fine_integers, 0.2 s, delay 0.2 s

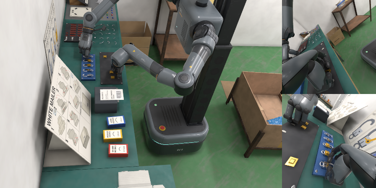R 668 -49 19, -1 -1 -100, 38 92 -1, 0, tips 16 34 108, 25 57 109, 6 44 64, -13 42 57. L 499 118 7, 1 2 -100, -1 100 2, 5, tips 17 -31 107, 25 -62 109, 6 -44 75, -13 -40 67. Camera 687 1324 1040, -20 -69 -69, -98 17 11
66766,-4900,1883,-6148,-30757,100,0,1647,3419,10773,2484,5700,10928,560,4410,6417,-1348,4211,5696,49875,11842,707,-104,31348,269,498,1675,-3139,10727,2530,-6189,10909,560,-4386,7461,-1311,-4029,6679

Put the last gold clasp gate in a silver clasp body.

66766,-4858,1839,-6141,-30750,101,0,1747,3619,10723,2484,5449,10828,560,4412,6407,-1325,4135,5736,49894,11871,668,-105,31349,267,0,1775,-3639,10727,2530,-5689,10909,560,-4388,7473,-1330,-4027,6690
